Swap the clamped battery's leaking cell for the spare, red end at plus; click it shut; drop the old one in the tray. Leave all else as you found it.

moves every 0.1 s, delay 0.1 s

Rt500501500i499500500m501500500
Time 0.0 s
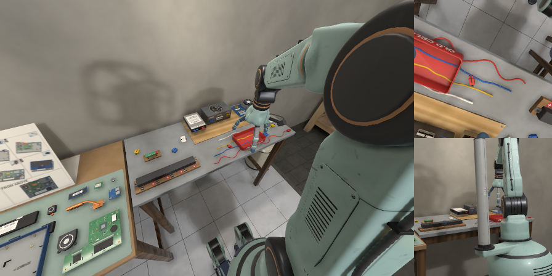C547 R546607358499600500409499460142t500418647i571541647m429541647e542509278

R496501499500502500500t500512500i490494500m510494500
R491501497500504500500
R483502494500508500500t500510499i491495499m509495499
R475503491500512500500t500507499i491495499m509495499
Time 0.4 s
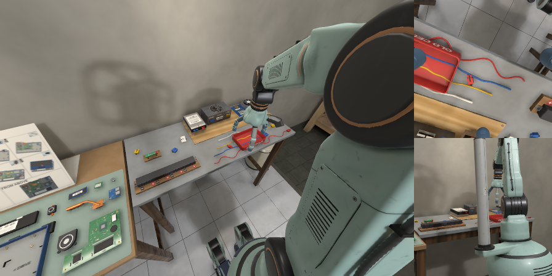C547 R543607357499600500407499464125t500429647i561535647m439535647e542509278

R468504489500514500500t500506500i490495500m510495500
R465505487500516500500t500505500i490494500m510494500
R463505487500517500500t500506500i489494500m511494500
R463504487500517501500t500507500i490494500m510494500
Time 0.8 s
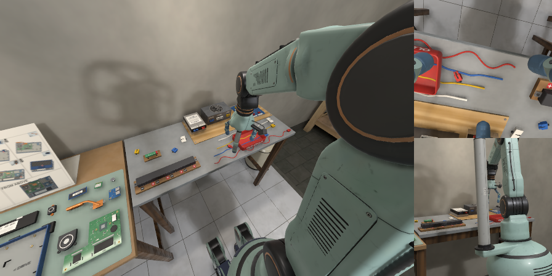C547 R529609352500600500401500486103t500437647i550529647m450529647e540508275

R463504487500518501500t500508500i496497500m504497500
R463505487500518501500t500509500i496497500m504497500
R463505487500517501500t500509500
R463505487500517500500t500502500i492496499m508496499
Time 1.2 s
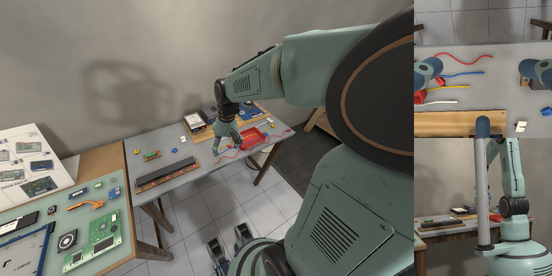C547 R513611346500600500401500513084t500447646i542524647m458524647e539508273

R462505487500518500500t500520497i472484492m528484492
R463505487500517501500t500509499i491495499m509495499
R463504487500517501500t500499501i509505502m491505502
R463504487500518501500
